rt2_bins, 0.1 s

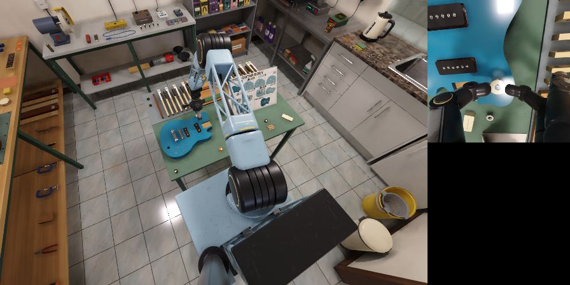R 792 -115 72, -1 0 -100, 99 -17 -1, 25, tips 0 -27 158, 30 114 166, 0 22 160, -30 116 164. Camera -2 172 1118, 43 -23 -87, -48 -88 0

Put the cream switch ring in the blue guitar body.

0 128 128 128 126 129 128 218 128 128 128 128 128 128 128 128 128 128 128 128
